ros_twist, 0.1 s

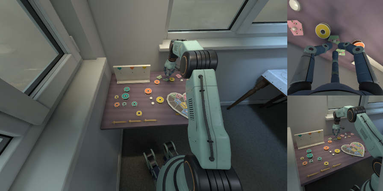R 595 -247 75, 5 -1 -100, 20 98 0, 18, tips 0 -17 146, 15 9 147, -14 9 146. Base. Camera 53 184 632, 57 -21 -79, -35 -94 0

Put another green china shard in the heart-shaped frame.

twist: {linear: {x: 0.009, y: -0.004, z: -0.016}, angular: {x: 0.06, y: 0.12, z: 0.24}}
gripper: {position: 0.019}
thumb: {thumb_x: 0.000, thumb_y: 0.000, thumb_z: 0.000}
index: {index_x: 0.000, index_y: 0.000, index_z: 0.000}
middle: {middle_x: 0.000, middle_y: 0.000, middle_z: 0.000}
cmd_vel: {linear: {x: 0.000, y: 0.000}, angular: {z: 0.00}}
